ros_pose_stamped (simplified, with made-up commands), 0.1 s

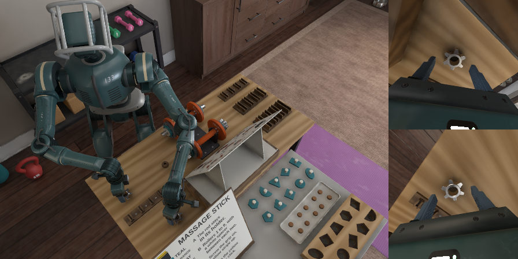R 479 54 54, -1 -1 -100, -100 -6 1, 80. L 611 284 57, 0 0 -100, 85 -52 0, 80. Base. Camera 1068 340 1216, -61 5 -79, 11 99 -3
right_pose: {position: {x: 0.4786, y: 0.0543, z: 0.0538}, orientation: {x: 0.729, y: -0.684, z: 0.002, w: 0.006}}
right_gripper: {position: 0.0802}
left_pose: {position: {x: 0.6110, y: 0.2836, z: 0.0568}, orientation: {x: 0.872, y: 0.490, z: -0.001, w: 0.002}}
left_gripper: {position: 0.0802}
base: {forward: 0.0000, left: 0.0000, turn_left: 0.000}

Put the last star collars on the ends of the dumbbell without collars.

right_pose: {position: {x: 0.4787, y: 0.0547, z: 0.0483}, orientation: {x: 0.729, y: -0.685, z: 0.002, w: 0.006}}
left_pose: {position: {x: 0.6115, y: 0.2835, z: 0.0513}, orientation: {x: 0.870, y: 0.492, z: 0.000, w: 0.000}}
base: {forward: -0.0001, left: 0.0002, turn_left: 0.000}
